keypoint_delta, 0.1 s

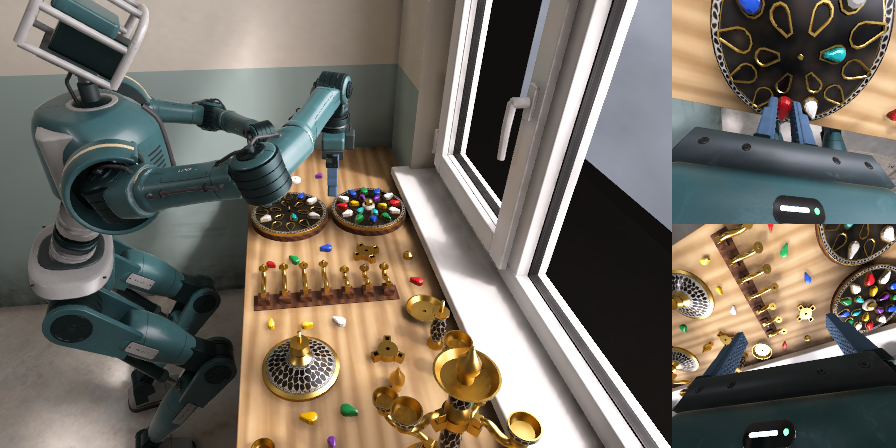R -3 542 958, 0 100 0, 3 0 100, 110. L -196 746 1186, 0 100 0, 12 0 -99, 19. Base. Camera 1505, 0 57 82, 100 0 0

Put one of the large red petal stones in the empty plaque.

R500500500 L495505496500499507501499491 B500500500
